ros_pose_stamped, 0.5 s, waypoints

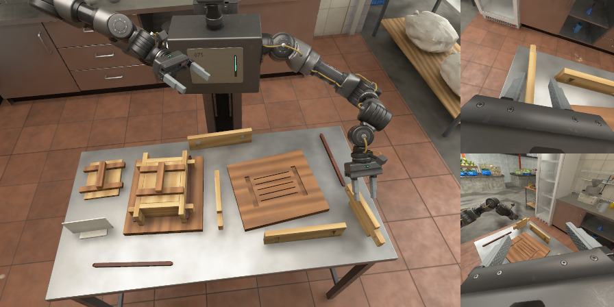R 411 -44 1264, 58 78 -24, 81 -52 28, 110. L 622 519 931, 73 11 -67, 16 -99 1, 48. Base. Camera 1118 91 1849, -60 -3 -80, -1 100 -3
right_pose: {position: {x: 0.4111, y: -0.0441, z: 1.2642}, orientation: {x: -0.645, y: -0.452, z: -0.586, w: 0.193}}
right_gripper: {position: 0.1100}
left_pose: {position: {x: 0.6218, y: 0.5187, z: 0.9311}, orientation: {x: -0.912, y: -0.075, z: -0.403, w: 0.025}}
left_gripper: {position: 0.0482}
base: {forward: 0.0000, left: 0.0000, turn_left: 0.000}

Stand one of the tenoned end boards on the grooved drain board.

right_pose: {position: {x: 0.4107, y: -0.0441, z: 1.2644}, orientation: {x: -0.644, y: -0.452, z: -0.586, w: 0.193}}
left_pose: {position: {x: 0.6353, y: 0.5293, z: 0.9176}, orientation: {x: -0.913, y: -0.122, z: -0.385, w: 0.051}}
left_gripper: {position: 0.0452}
